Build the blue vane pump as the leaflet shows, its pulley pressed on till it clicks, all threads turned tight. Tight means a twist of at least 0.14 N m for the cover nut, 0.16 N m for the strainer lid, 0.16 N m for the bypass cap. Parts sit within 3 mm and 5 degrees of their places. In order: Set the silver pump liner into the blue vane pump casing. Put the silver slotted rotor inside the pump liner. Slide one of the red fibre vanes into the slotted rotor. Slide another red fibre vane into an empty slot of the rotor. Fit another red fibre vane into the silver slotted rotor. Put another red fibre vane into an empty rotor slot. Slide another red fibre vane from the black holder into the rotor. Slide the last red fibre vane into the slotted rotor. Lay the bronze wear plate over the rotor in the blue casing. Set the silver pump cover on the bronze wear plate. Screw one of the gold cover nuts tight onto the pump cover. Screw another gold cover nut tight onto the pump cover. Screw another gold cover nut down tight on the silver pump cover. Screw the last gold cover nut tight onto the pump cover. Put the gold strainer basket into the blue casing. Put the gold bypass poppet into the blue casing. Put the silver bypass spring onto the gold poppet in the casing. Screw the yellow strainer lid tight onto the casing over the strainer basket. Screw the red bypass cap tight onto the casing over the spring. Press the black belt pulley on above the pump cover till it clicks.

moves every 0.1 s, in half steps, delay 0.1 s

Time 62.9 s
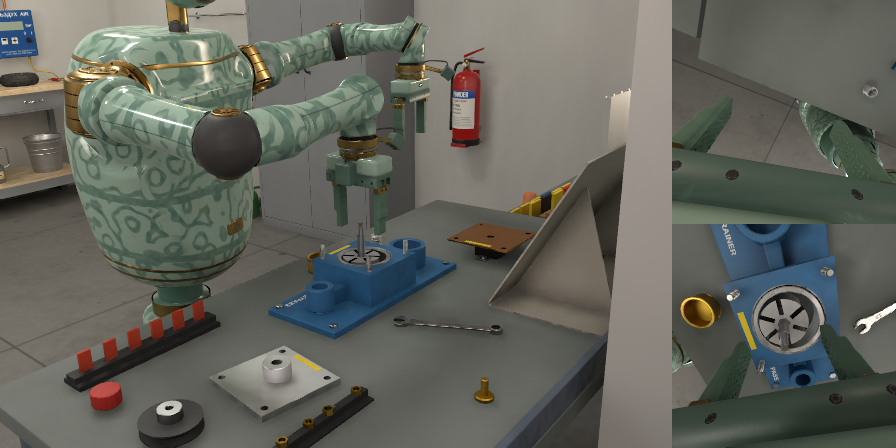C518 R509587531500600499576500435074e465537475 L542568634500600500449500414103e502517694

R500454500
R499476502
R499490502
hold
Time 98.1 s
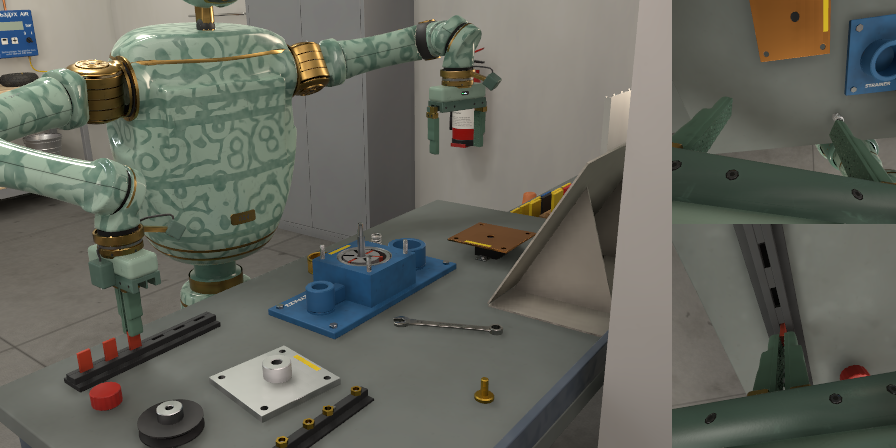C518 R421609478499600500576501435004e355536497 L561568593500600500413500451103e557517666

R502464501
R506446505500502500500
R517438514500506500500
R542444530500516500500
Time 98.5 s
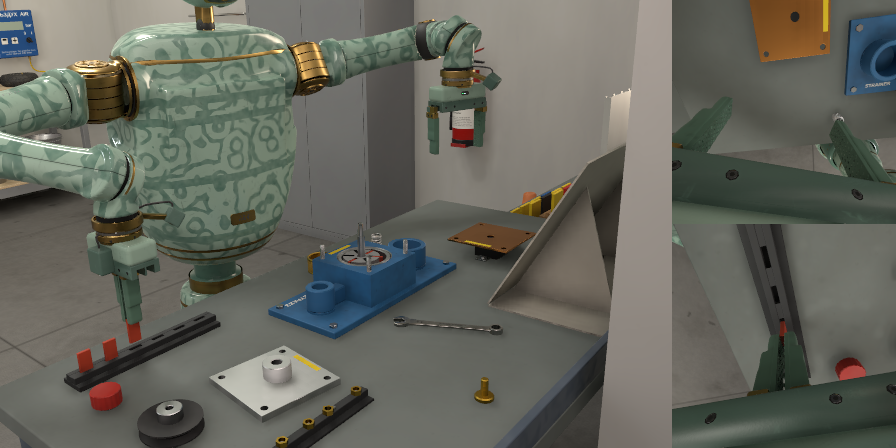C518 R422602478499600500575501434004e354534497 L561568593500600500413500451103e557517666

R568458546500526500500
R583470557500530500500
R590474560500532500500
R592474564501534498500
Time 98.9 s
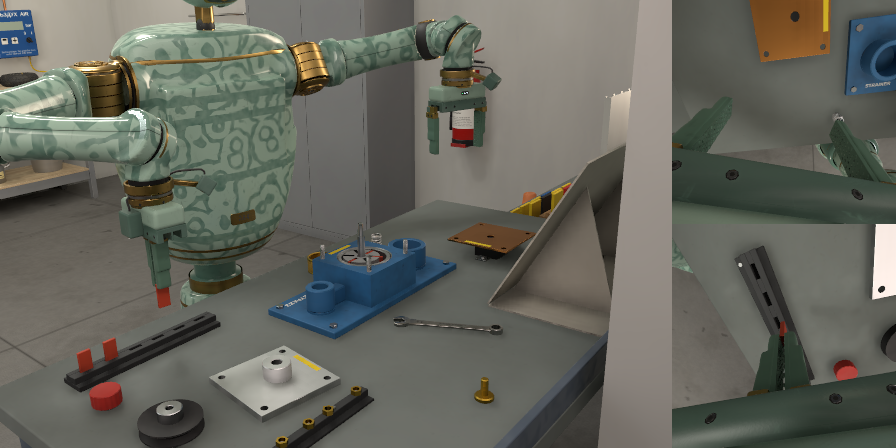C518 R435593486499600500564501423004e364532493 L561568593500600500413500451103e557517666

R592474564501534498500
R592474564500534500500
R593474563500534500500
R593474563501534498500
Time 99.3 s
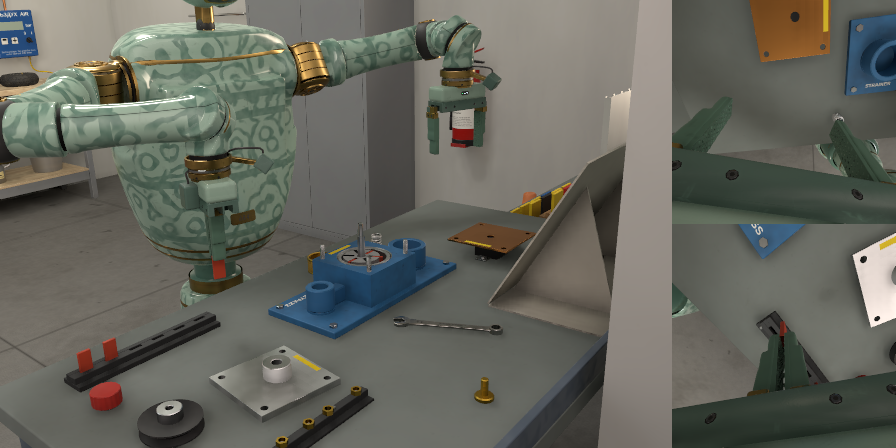C518 R452588498499600500546501411004e384533490 L561568593500600500413500451103e557517666

R590474563501534498500
R590474563500534500500
R590476563500534500500
R592474561500534497500
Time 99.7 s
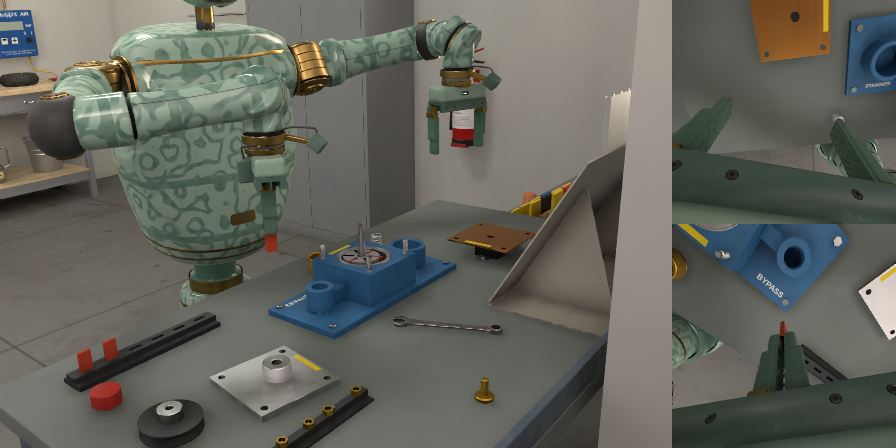C518 R474582512498600500519501402004e406532491 L561568593501600500413500451103e557517666

R592474561500534497500
R587476560498534499500
R581478555498530499500e586496549
R562482541501522498500
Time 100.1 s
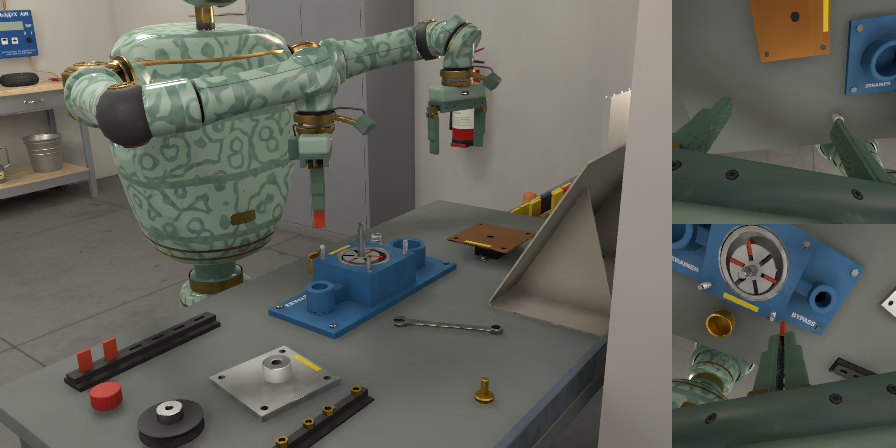C518 R493577525498600500494500400004e428530500 L561568593500600500413500451103e557517666

R539488525501514498500
R517494511498508499500
hold
hold
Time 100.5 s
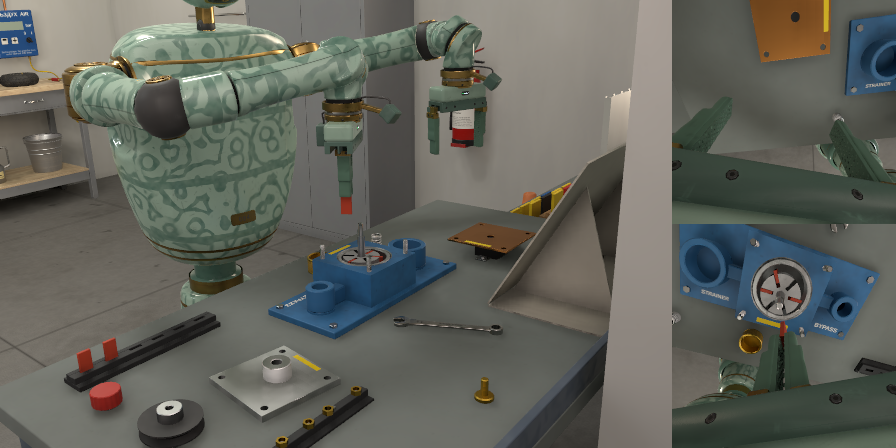C518 R503574532499600500481499402004e437529506 L561568593500600500413500451103e557517666

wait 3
R497500500
hold
R498500499
hold
hold
R499510502
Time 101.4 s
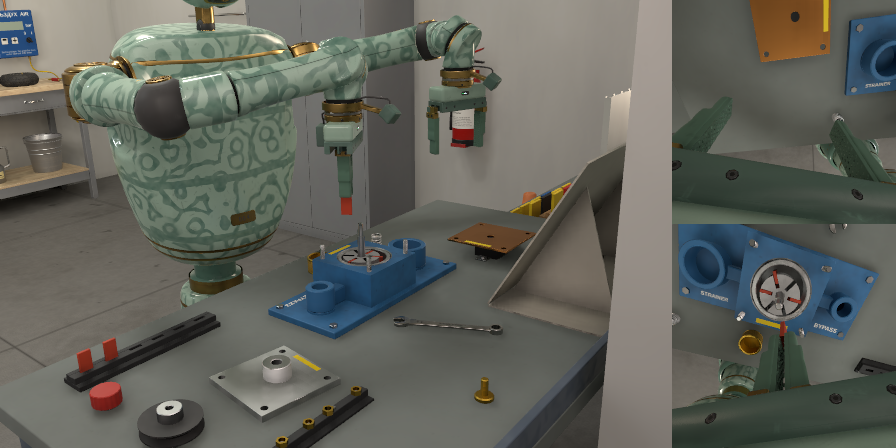C518 R503574531499600499481499402004e437529506 L561568593500600500413500451103e557517666

R499526502
R497544500
R499558502503500500500
R499560502
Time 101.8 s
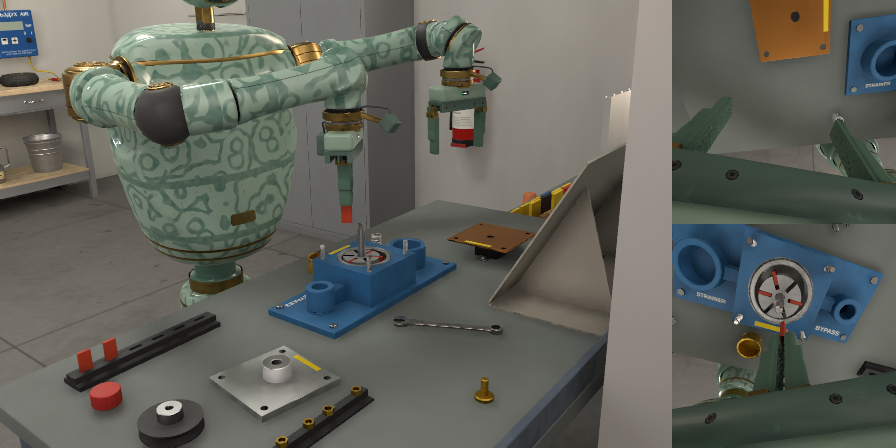C518 R503580531499600499481499402004e437533506 L561568593500600500413500451103e557517666

R500558500
R500548500
R499540502
R499532502
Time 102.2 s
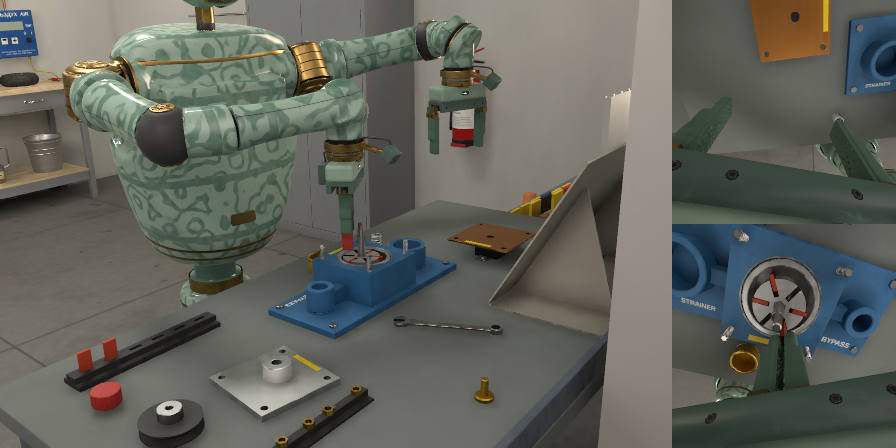C518 R503592531499600500481500402004e436540506 L561568593500600500413500451103e557517666

R500528500
R500528500e496524505
R499526502
R497518500
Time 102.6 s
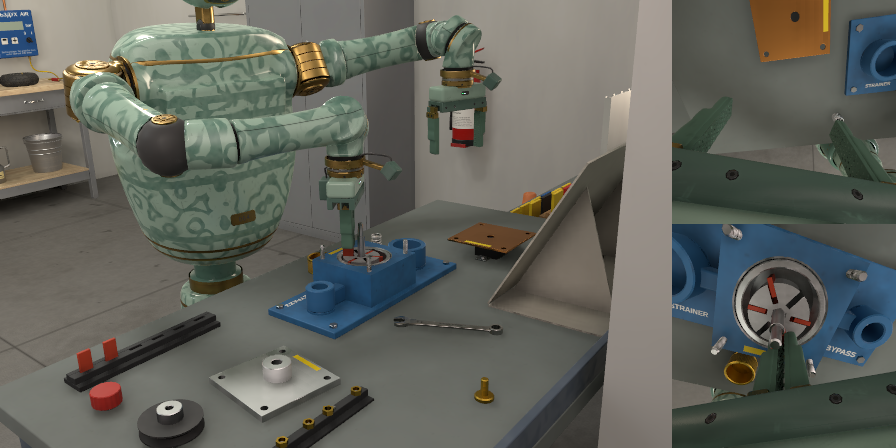C518 R503599532499600500481500402004e436545507 L561568593500600500413500451103e557517666

R498510499
R500504500
hold
hold
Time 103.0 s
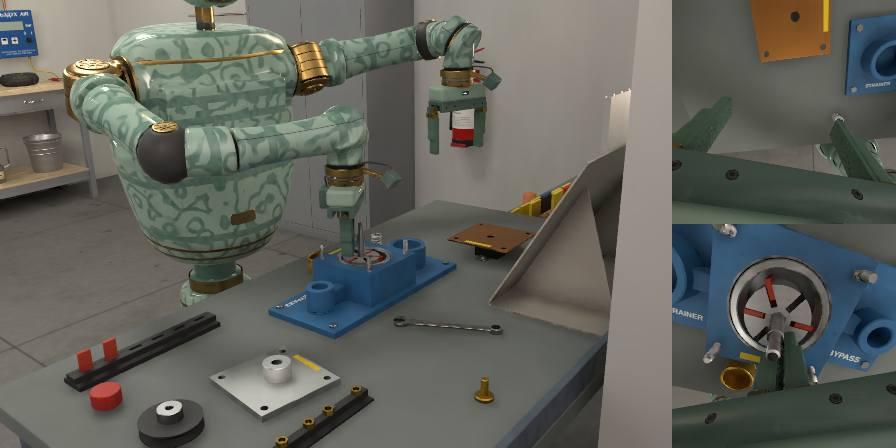C518 R503601531499600500481500402004e435547508 L561568593500600500413500451103e557517666

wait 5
R499498502500500500510
hold
hold
hold
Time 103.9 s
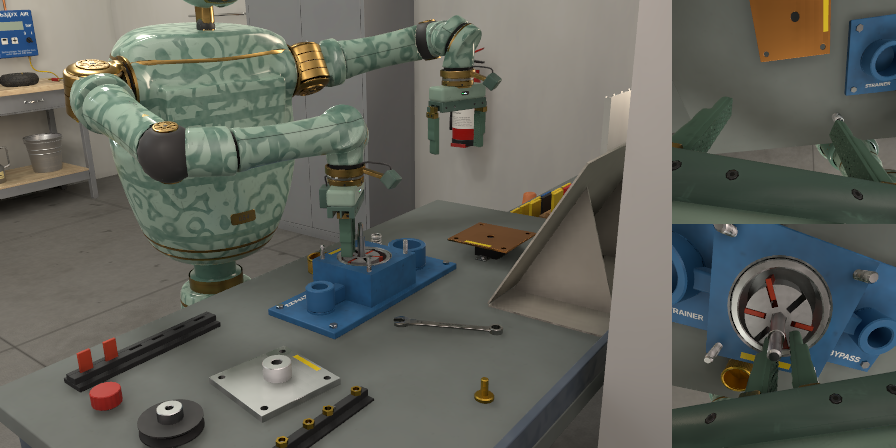C518 R503601532499600500481500402014e435547508 L561568593500600500413500451103e557517666

R500488500
R500466500
R499436502
R499408502
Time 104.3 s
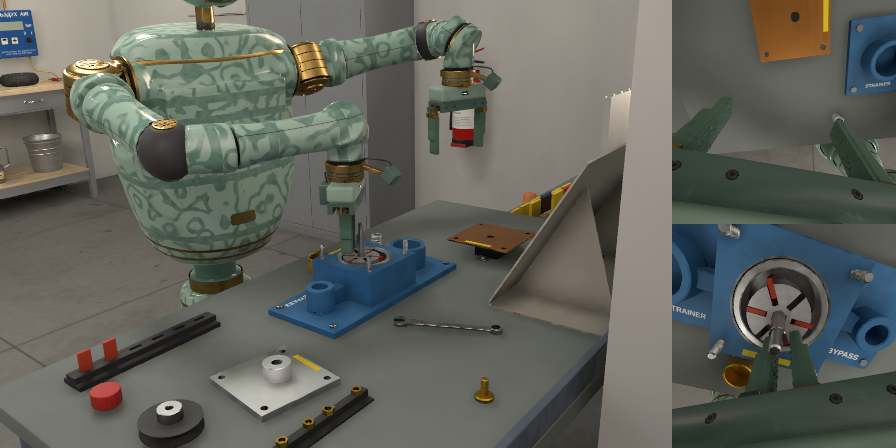C518 R503598532499600500481500402014e436545507 L561568593500600500413500451103e557517666

R481418488500494500512
R449456465500482500500
R423494445500474500500e424498451
R411510436500470500500e411506451
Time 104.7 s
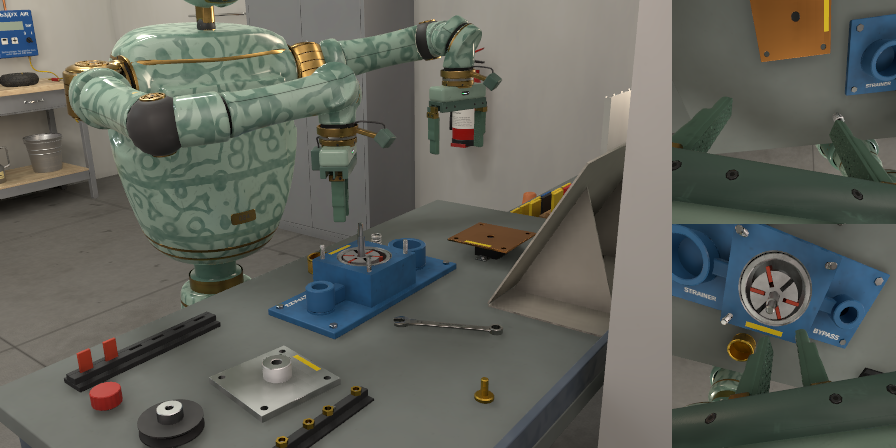C518 R500584530499600500484500401026e432535503 L561568593500600500413500451103e557517666

R408518436500470500500e405504456
R408520436499470502500e400502463
R405520436499468502500
R408518436502468501500
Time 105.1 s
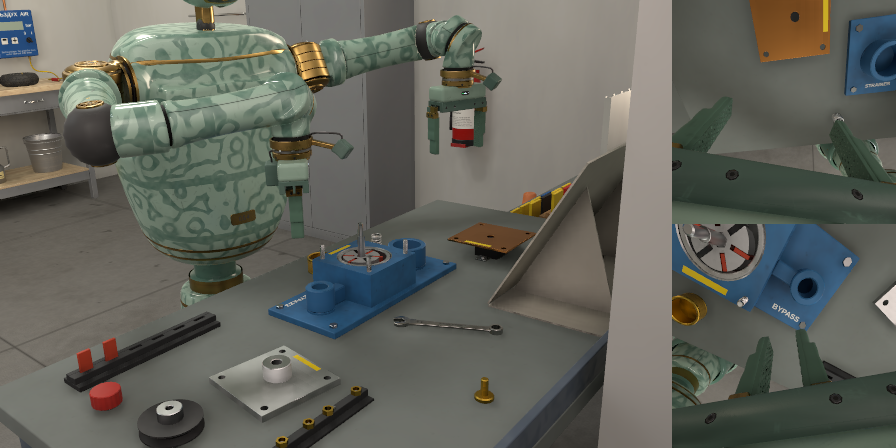C518 R480587515500600500509500400026e411536493 L561568593500600500413500451103e557517666

R408518436502470501500
R408518436499470502500
R410518437499470502500
R410518437499470502500
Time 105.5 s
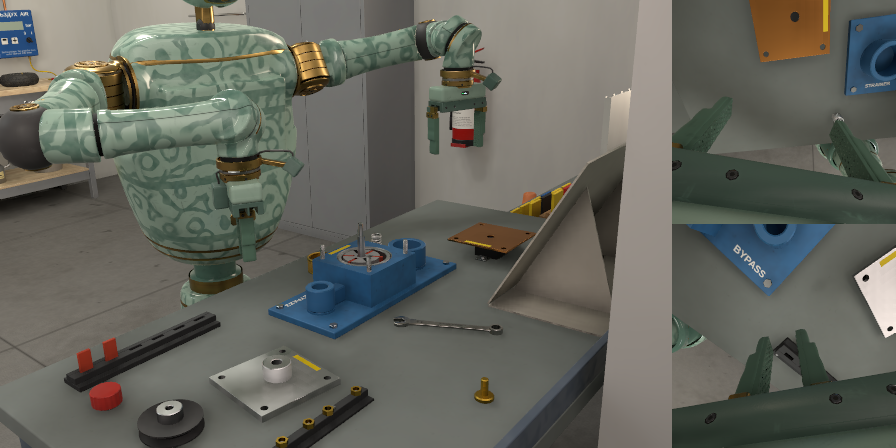C518 R462590503499600501528501404026e389535490 L561568593500600500413500451103e557517666

R410518437500470500500
R408518436500468500500
R408518436499468502500
R408516436499470502500
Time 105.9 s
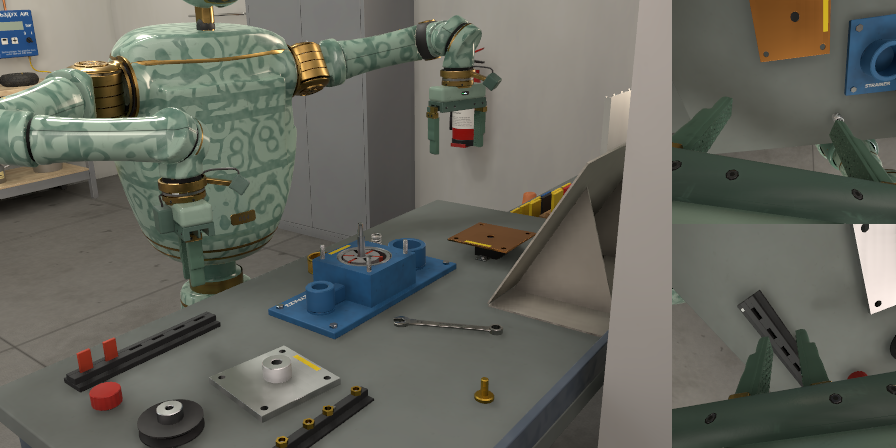C518 R441595488500600501552501415026e369534492 L561568593500600500413500451103e557517666

R411516438500470500500
R413516440500470500500
R428514449499476502500
R451510465499484502500
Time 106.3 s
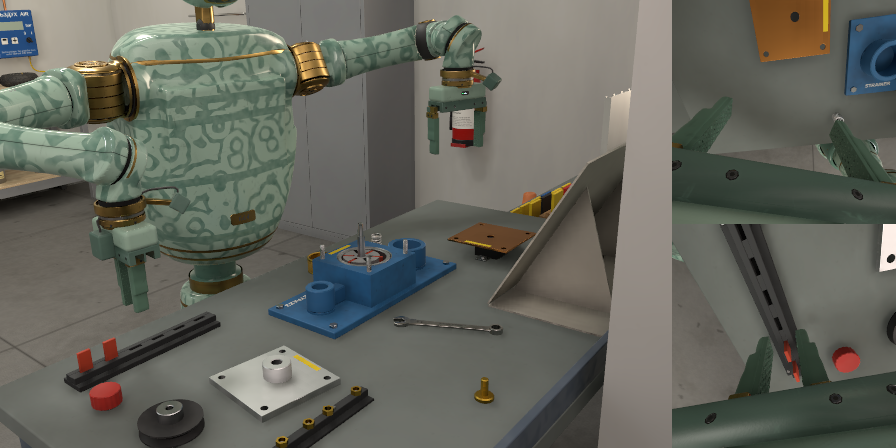C518 R422598475500600501570501428026e354533497 L561568593500600500413500451103e557517666

R474504482499490502500
R489500494
hold
R500500500
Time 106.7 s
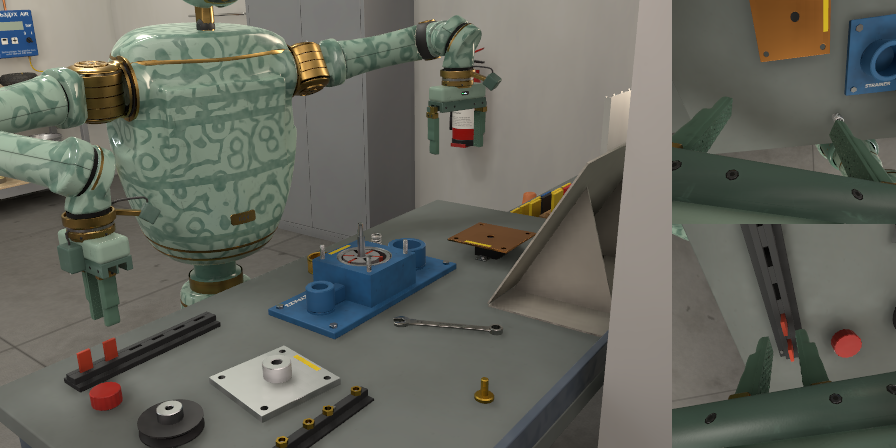C518 R415600470499600500575501434026e351533499 L561568593500600500413500451103e557517666

R500500500
R500508500
R499524502500498500500
R499534502
R499534502
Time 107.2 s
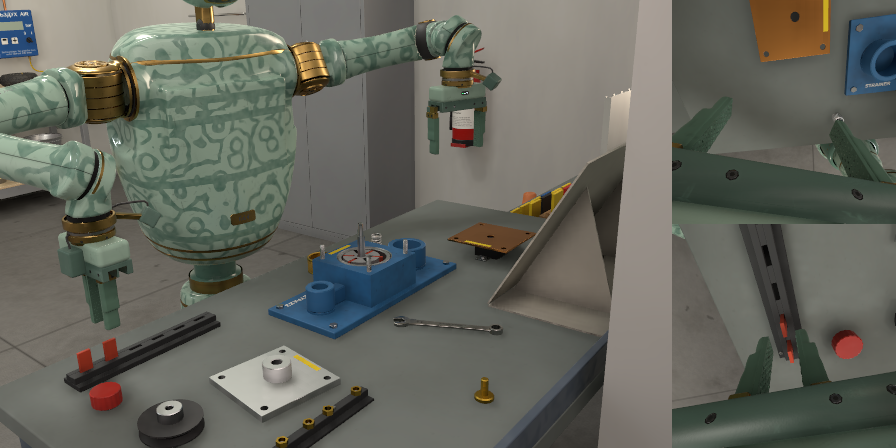C518 R415601470499600500575501434026e351533499 L561568593500600500413500451103e557517666

R500528500
R500518500
R500510500
hold
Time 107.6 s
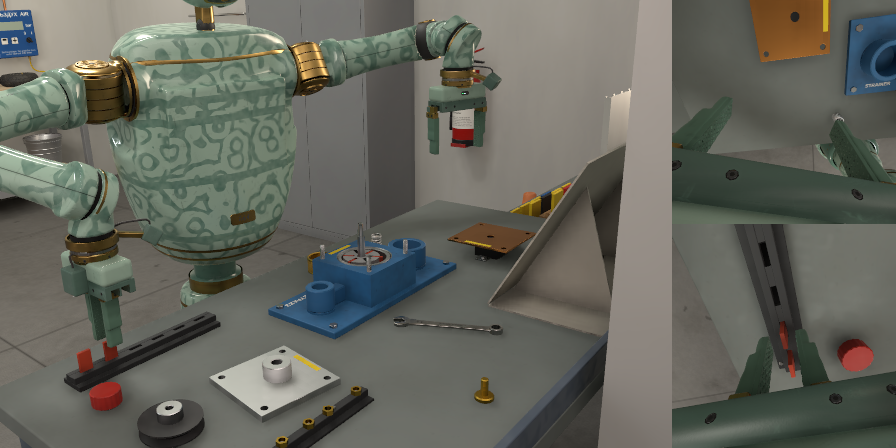C518 R415608470499600500576501435026e352535499 L561568593500600500413500451103e557517666

hold
R499498502500500500474
hold
hold
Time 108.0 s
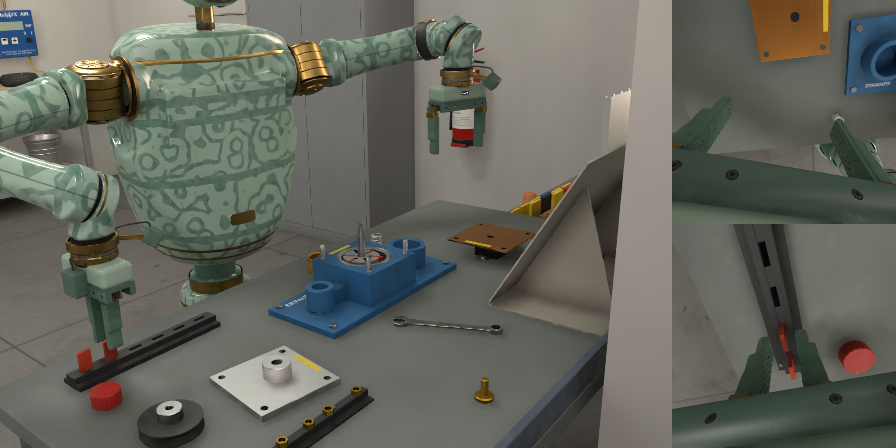C518 R415609470499600500576501435020e352535499 L561568593500600500413500451103e557517666

hold
hold
hold
R500484500
R502468501
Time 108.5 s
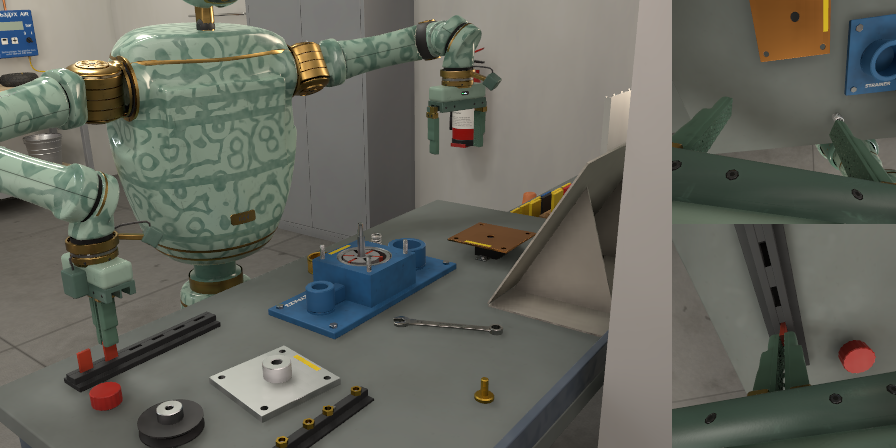C518 R414608470499600500576501435004e352535499 L561568593500600500413500451103e557517666

R506450505500504500500
R515440509500510500500
R538444522500524500500
R563458536501538498500
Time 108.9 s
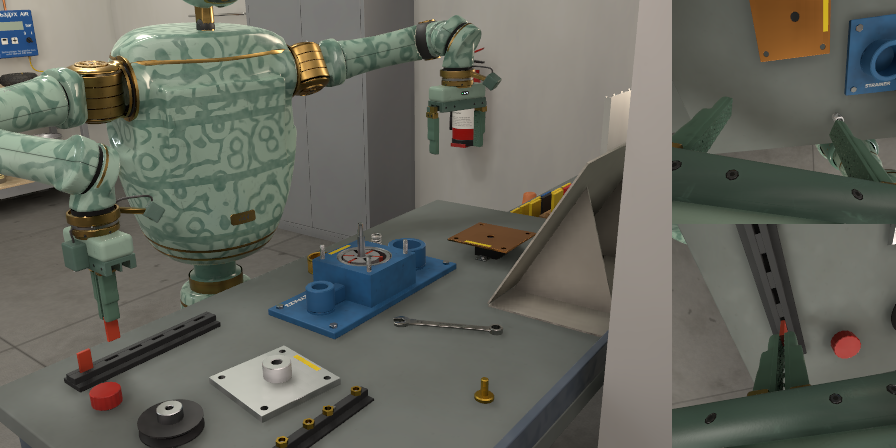C518 R417598471499600500572501431004e351533499 L561568593500600500413500451103e557517666

R581470545500550500500
R589476552502556501500
R591478553501558498500
R592478554501558498500
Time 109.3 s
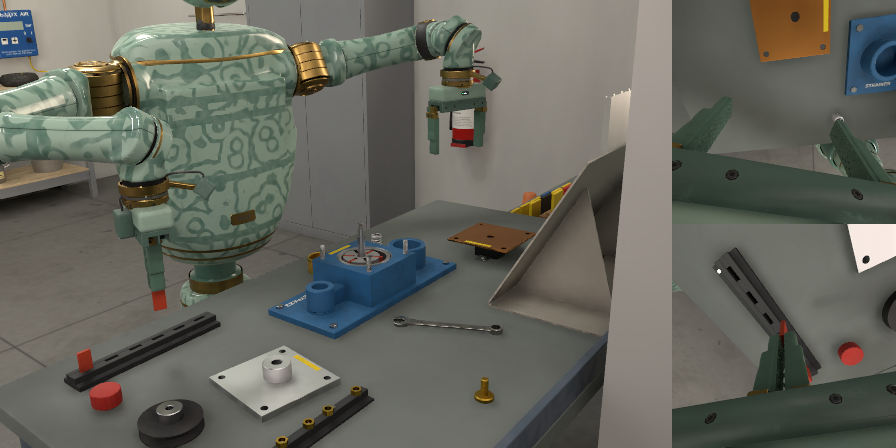C518 R434591481498600501542501409004e362533494 L561568593500600500413500451103e557517666

R592478554501558498500
R593478553500558500500
R592478551500558500500
R592478554500558500500
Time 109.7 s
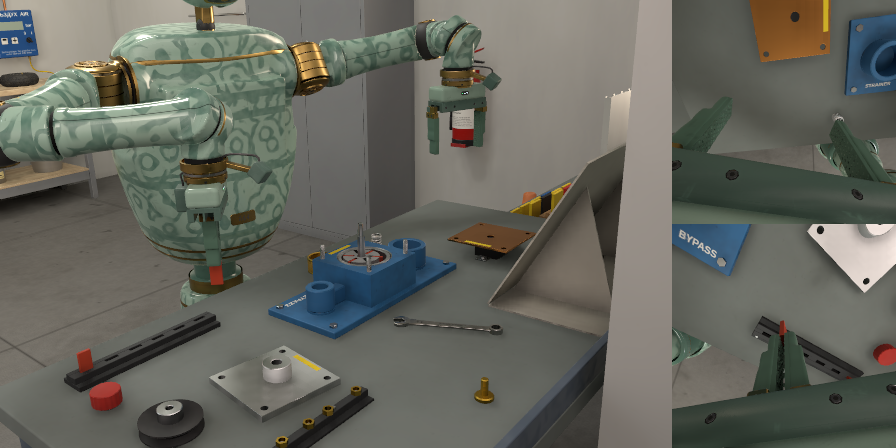C518 R454587492499600501501501400004e380534490 L561568593500600500413500451103e557517666

R591478553500558500500
R591478553500558500500
R592476551500560497500
R592476554498560499500
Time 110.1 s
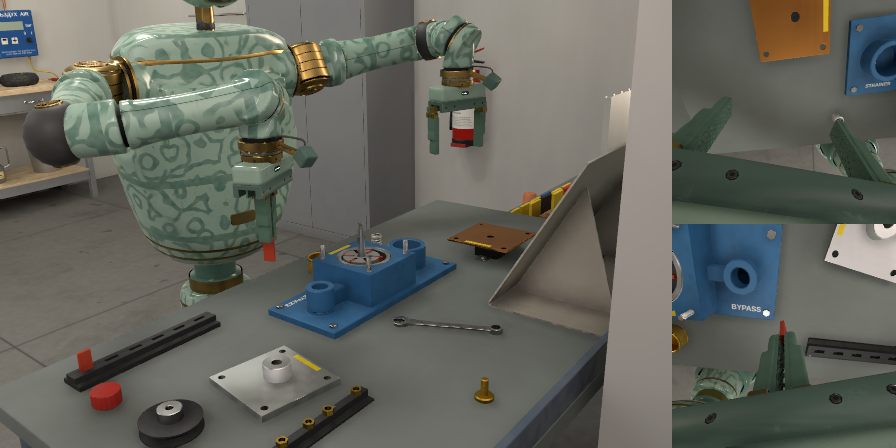C518 R474582503498600501459500409004e401535491 L561568593500600500413500451103e557517666

R591478553500558500500
R591478553500558500500
R591478553498558499500
R591478553498558499500
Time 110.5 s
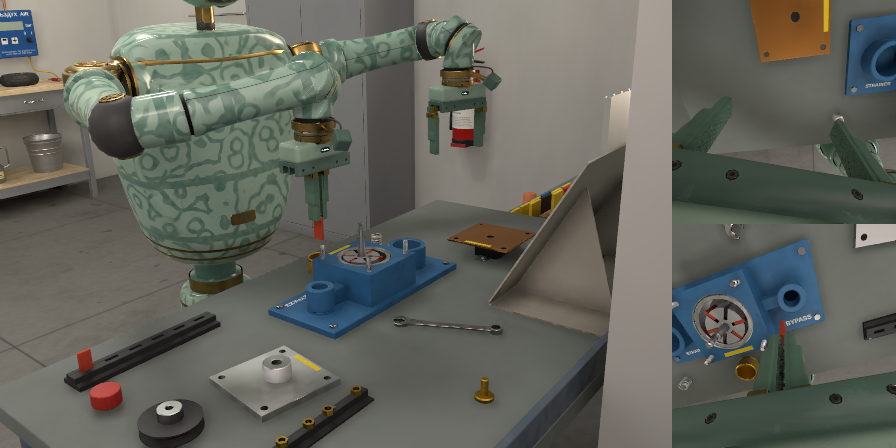C518 R493578514498600501425499434004e422534497 L561568593500600500413500451103e557517666

R583482550498554499500
R574486542498546499500
R544492524500528497500
R514496508
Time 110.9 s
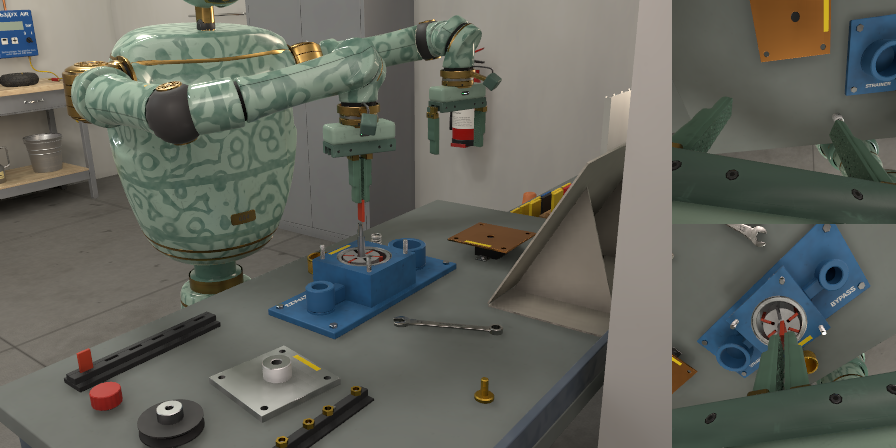C518 R509575523498600500407498463004e440532509 L561568593500600500413500451103e557517666

hold
hold
hold
hold
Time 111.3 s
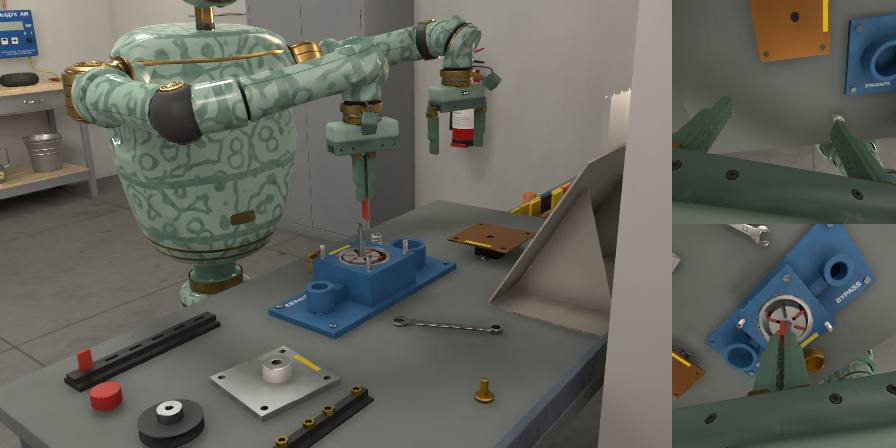C518 R511574524500600500406500467004e441532510 L561568593500600500413500451103e557517666

R500512500
R500526500
R500544500
R500556500
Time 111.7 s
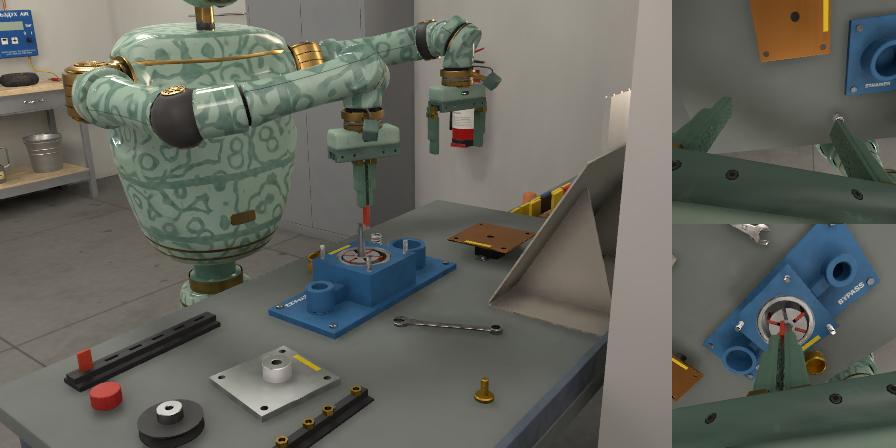C518 R511578524500600500406500467004e442534510 L561568593500600500413500451103e557517666

R499562502e496524499
R499558502500500500500e497518500
R499546502
R499538502
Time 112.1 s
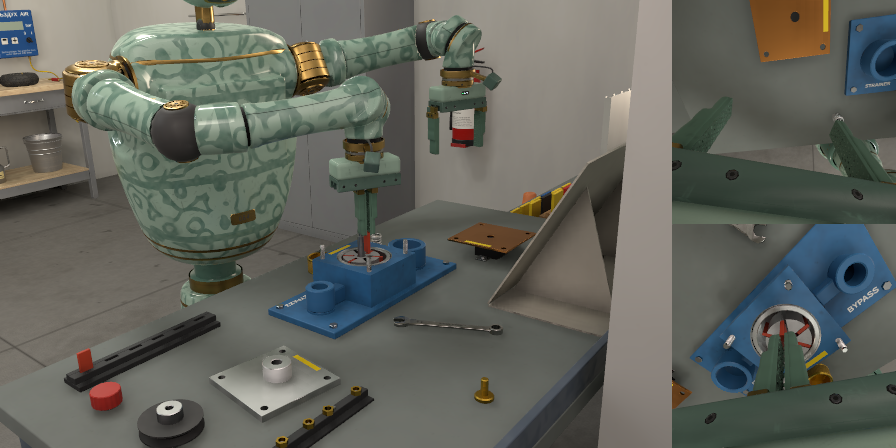C518 R511591524499600500406499467004e441539510 L561568593500600500413500451103e557517666

R500532500
R500530500
R499528502
R499526502
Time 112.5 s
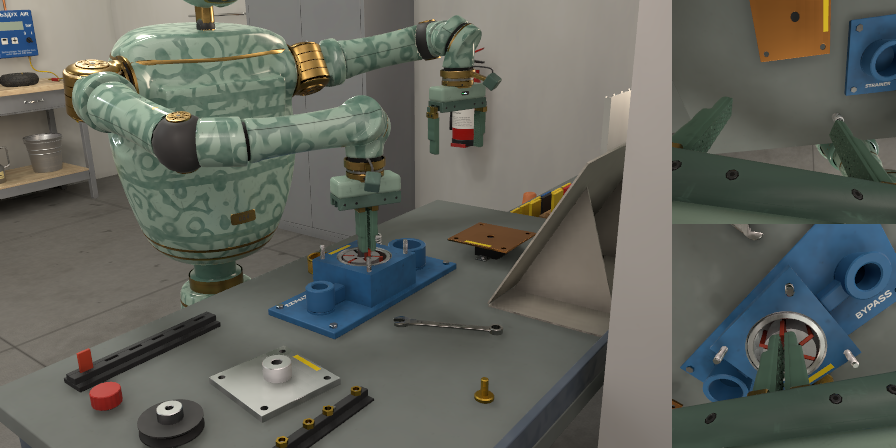C518 R511597524499600500406499467004e441544511 L561568593500600500413500451103e557517666

R497520500
R498512499
hold
hold
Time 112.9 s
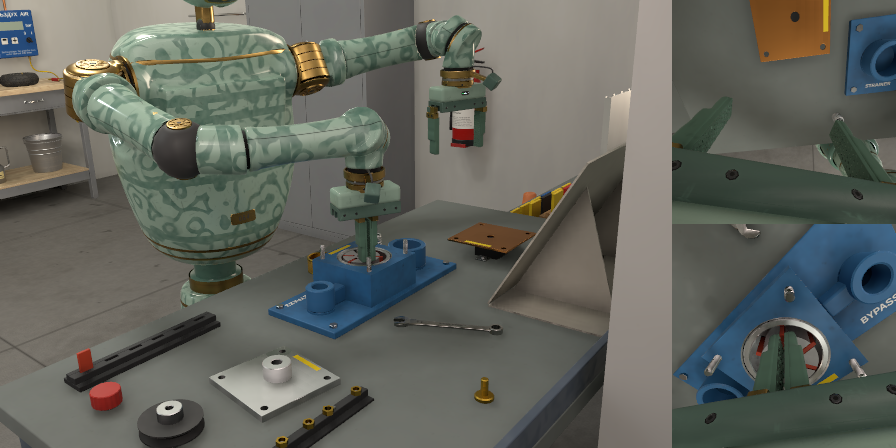C518 R511602524499600500406499467004e440546512 L561568593500600500413500451103e557517666

hold
R499498502500500500510
hold
hold
hold
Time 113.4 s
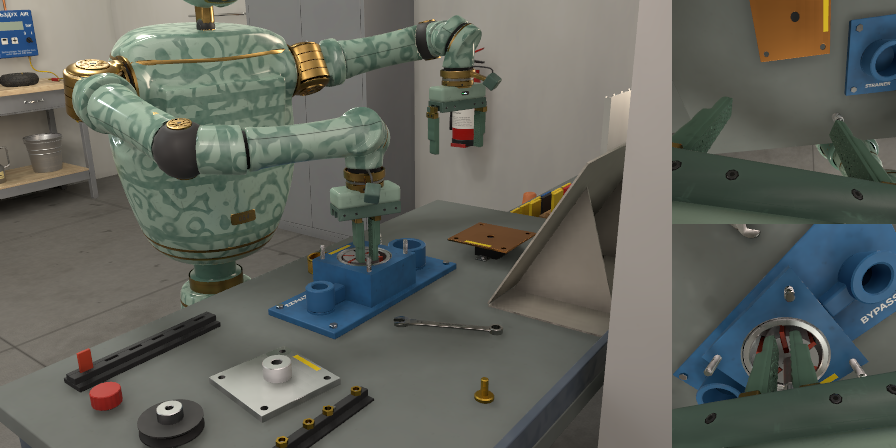C518 R511602524499600500406499467014e440546512 L561568593500600500413500451103e557517666

R500488500
R500466500
R500436500
R499408502
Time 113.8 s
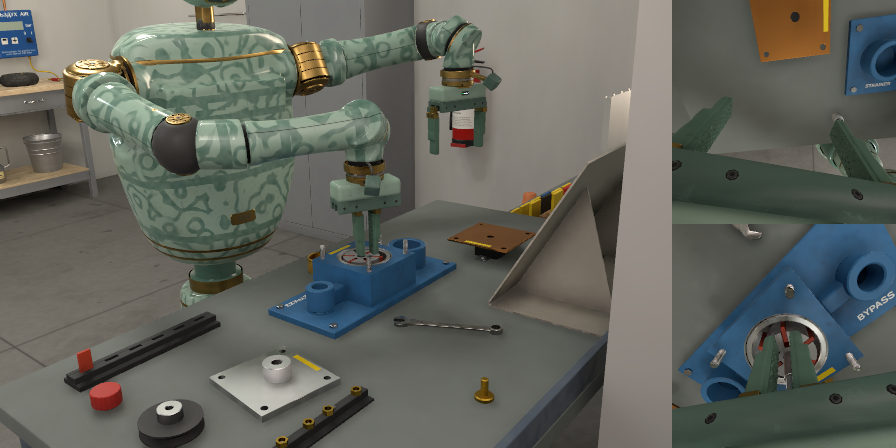C518 R511597524499600500406499467014e440545511 L561568593500600500413500451103e557517666

R480416490500506500512
R446454468500516500500
R420492450502522501500
R406510442502526501500
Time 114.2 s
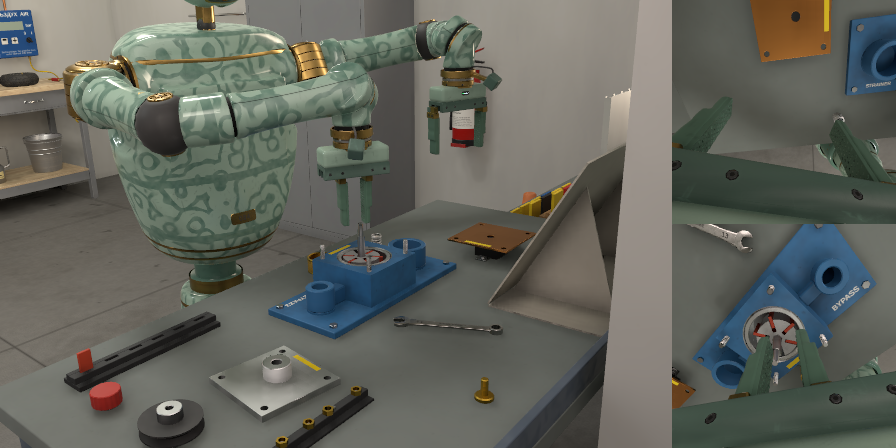C518 R506584521500600500404500472026e436536506 L561568594500600500413500451103e557517666

R403516442500528500500e406526452
R402518444499530502500e402528459
R403518442500530503500
R401518441500528503500
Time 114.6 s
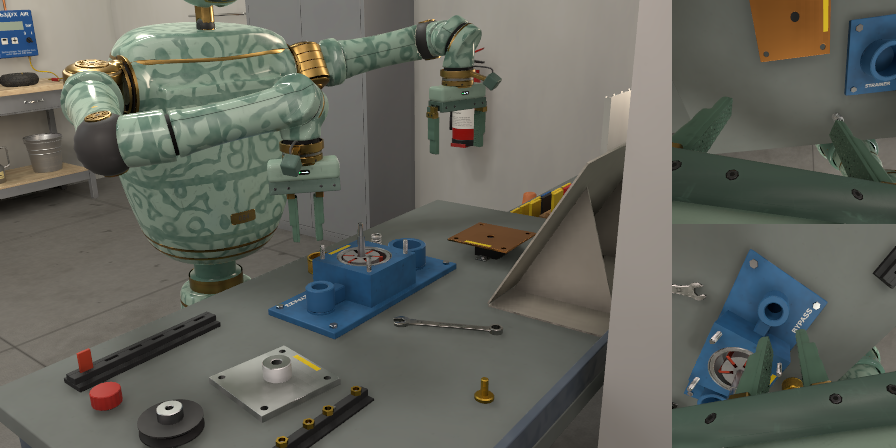C518 R484586508500600500400500494026e417540496 L561568593500600500413500451103e557517666

R401518441502528501500
R401518441500528500500
R403518442499528502500
R403516442500530503500
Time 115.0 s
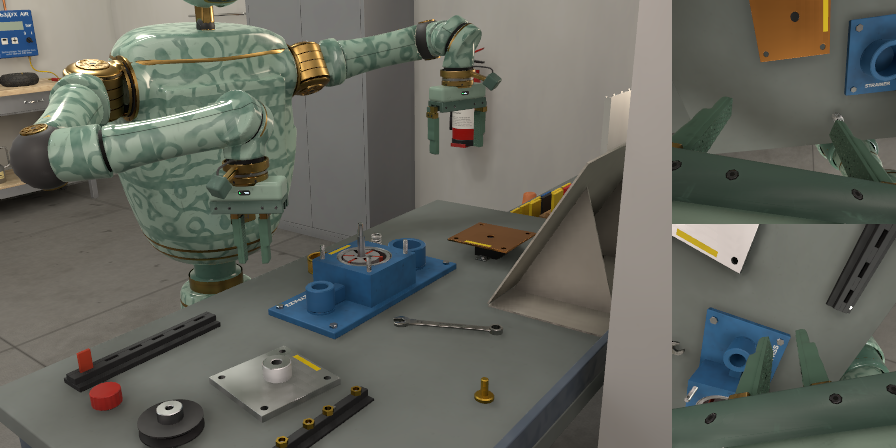C518 R464590495500600500401500515026e395543491 L561568593500600500413500451103e557517666

R405516443500530503500
R405516443500528500500
R405516443500528500500
R405516443499528502500
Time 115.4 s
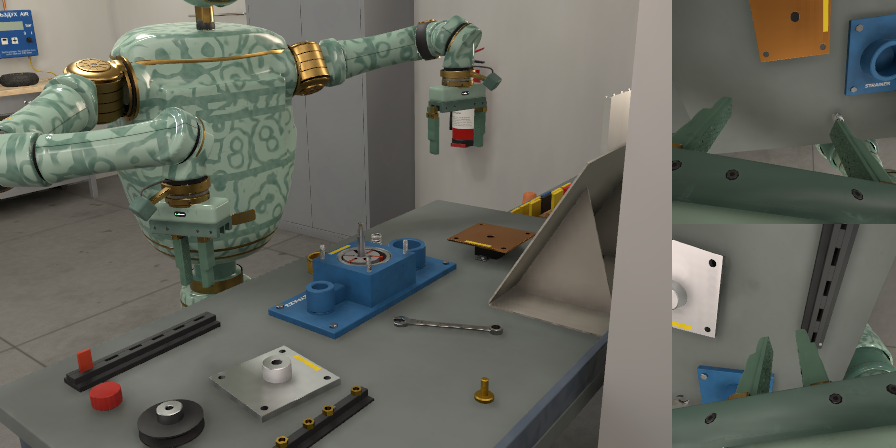C518 R446593485499600500406499533026e375544492 L561568593500600500413500451103e557517666

R403516442499528502500
R403516442500528500500
R406516445500526500500
R409516447499526502500
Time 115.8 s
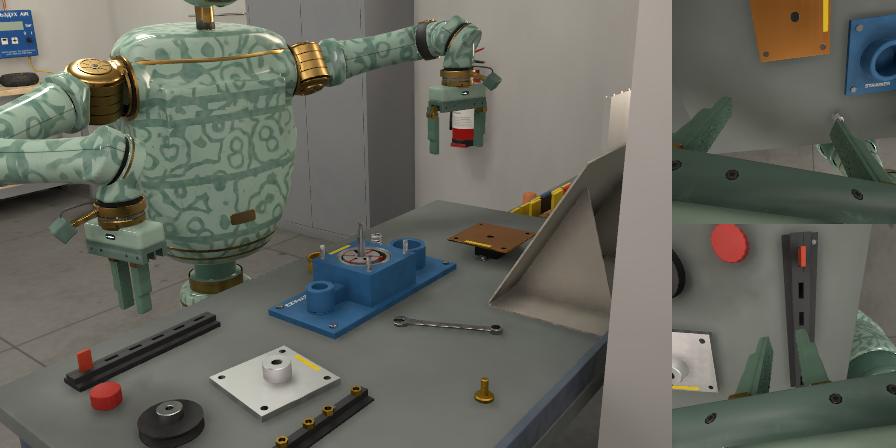C518 R425597473499600500414499552026e358543497 L561568593500600500413500451103e557517666

R425512457499522502500
R449508468500516500500
R471504482500508500500
hold
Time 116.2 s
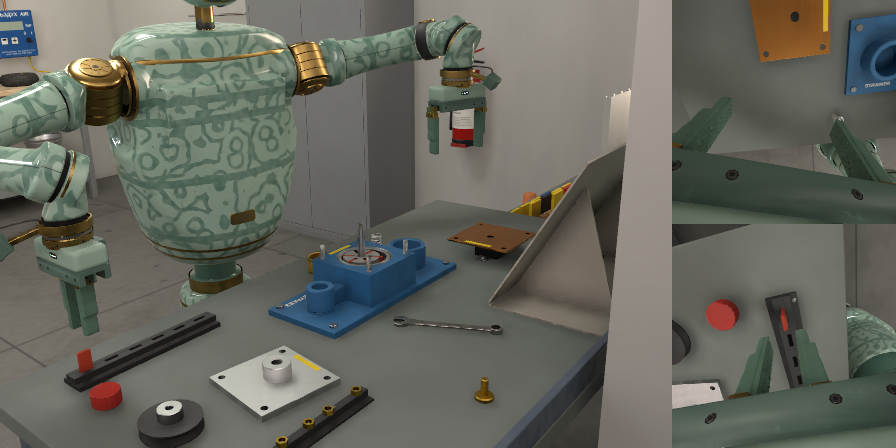C518 R409600463500600501424499565026e349541501 L561568593500600500413500451103e557517666

hold
hold
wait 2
R500500500
hold
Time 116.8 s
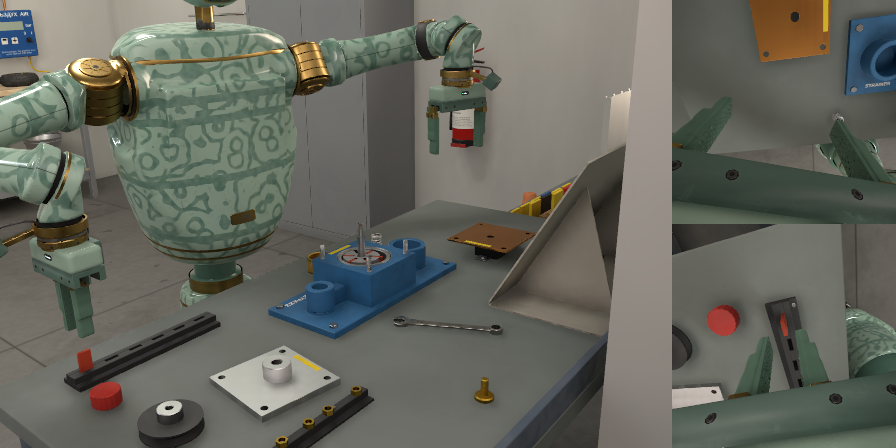C518 R408600462499600500424499565026e348540501 L561568593500600500413500451103e557517666

hold
R500516503
R500530503
R499536502
R498530499
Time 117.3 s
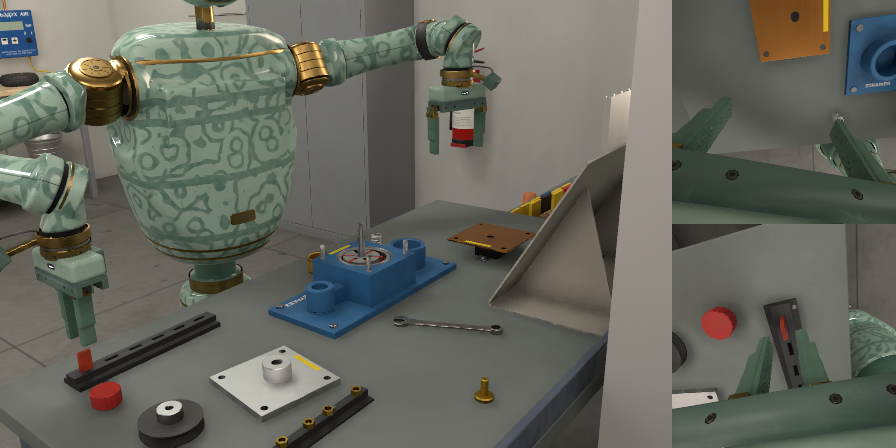C518 R409604463499600500424499565026e349541501 L561568593500600500413500451103e557517666

R499522502
R500514500500498500500
hold
hold
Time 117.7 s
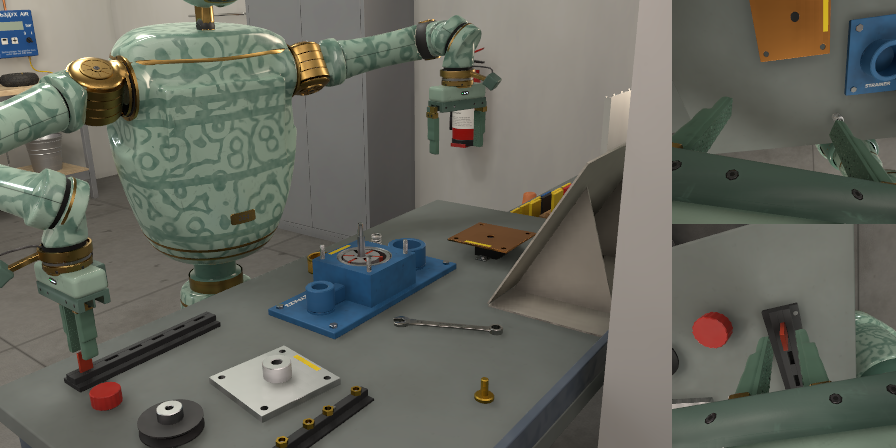C518 R408608463499600501424499565026e349543501 L561568593500600500413500451103e557517666

hold
R500500503500500500474
hold
hold
hold
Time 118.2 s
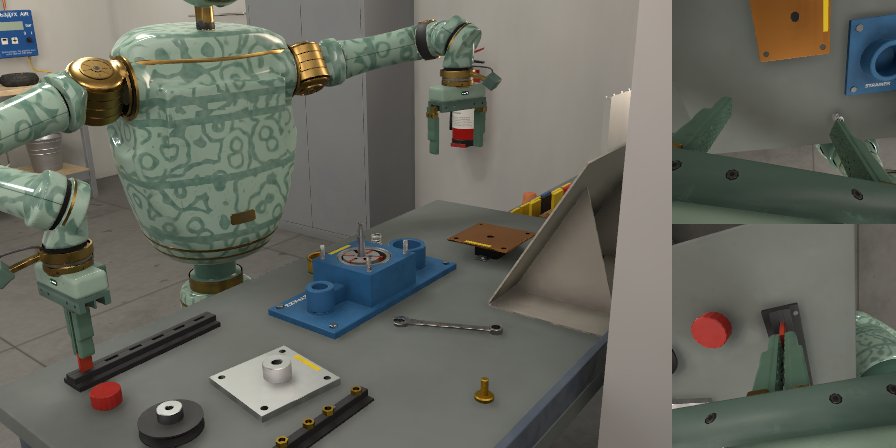C518 R408609463499600501424499565004e349543501 L561568593500600500413500451103e557517666

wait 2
R500484500
R500466500
R505448504
R513438513500496500500
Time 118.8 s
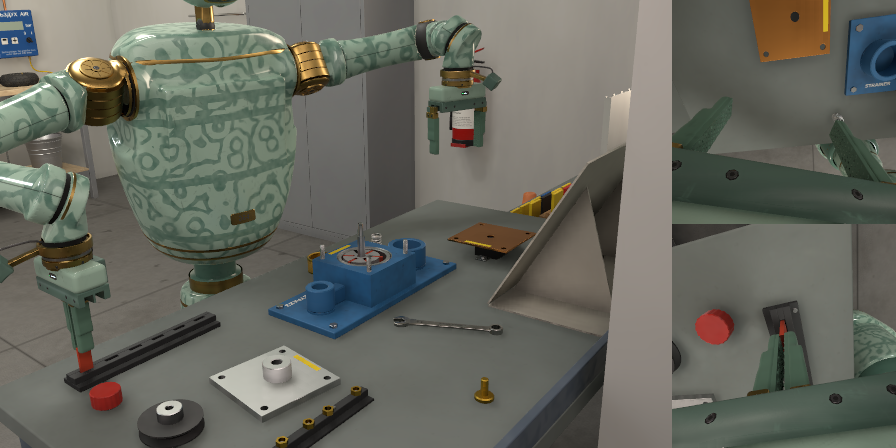C518 R409605463499600501424499565004e349542501 L561568593500600500413500451103e557517666

R536446528500488500500
R558460545500482500500
R576472559500478500500
R582478564500474500500
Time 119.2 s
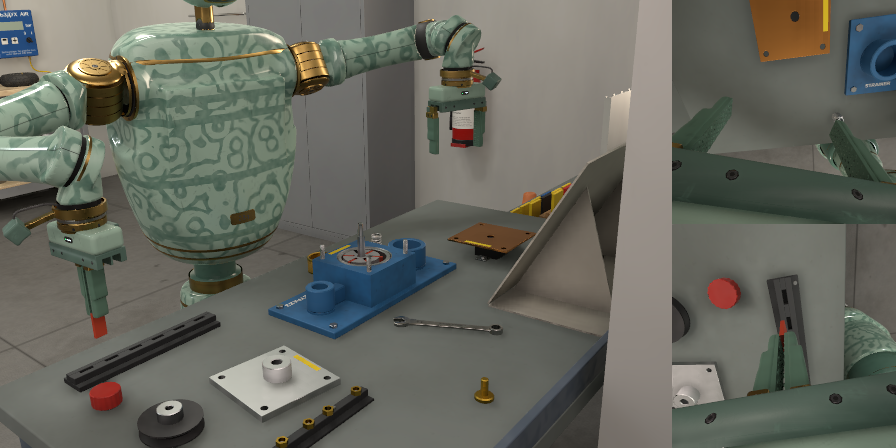C518 R416595468499600500419499559004e352540499 L561568593500600500413500451103e557517666

R586480565500474500500
R588480566502474501500
R585480566502474501500
R585478566501472498500
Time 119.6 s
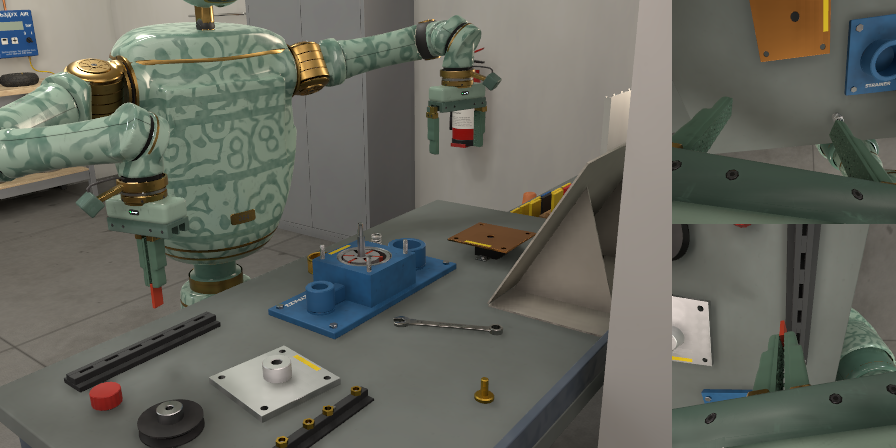C518 R434590482498600500410499543004e364542494 L561568593500600500413500451103e557517666

R585478566501474498500
R586478565501474498500
R586480565500474500500
R586480565500474500500
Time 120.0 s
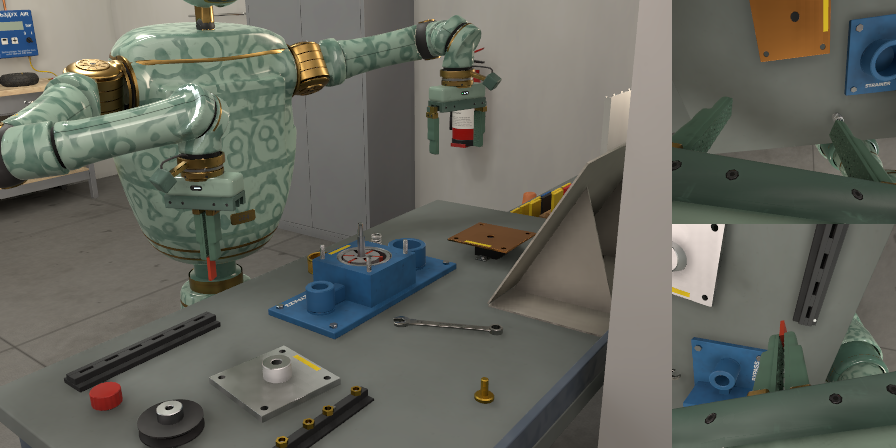C518 R452586495498600500403499524004e382542491 L561568593500600500413500451103e557517666

R585478566500474500500
R585478566501474498500
R585480566501474498500
R585480566501474498500
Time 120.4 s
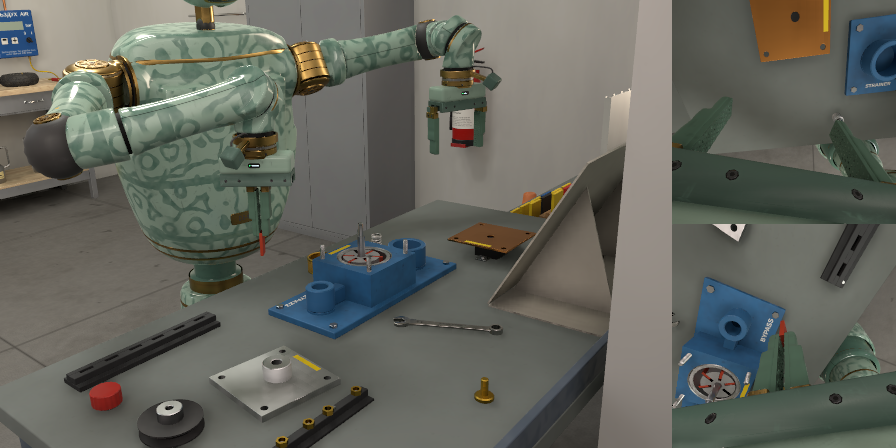C518 R471582509498600500400498505004e403539491 L561568593500600500413500451103e557517666

R585478566500472497500
R585478566500472497500
R585478566501474498500
R584480565500474500500
